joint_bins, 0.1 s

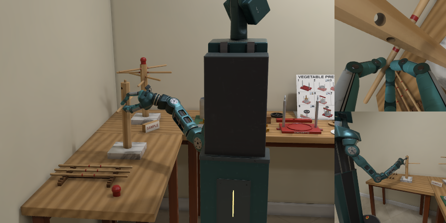R joints -48 29 94 82 -38 117, 379 562 269, 3 94 -34, 0 -34 -94, 7, tips 0 -18 153, 8 4 149, -8 4 149. Torso joints 618. Base. Camera -1475 -69 778, 94 21 -27, 21 -98 -3

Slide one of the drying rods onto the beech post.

128 128 128 128 128 128 35 128 121 130 134 131 130 122 131 130 128 128 128 128
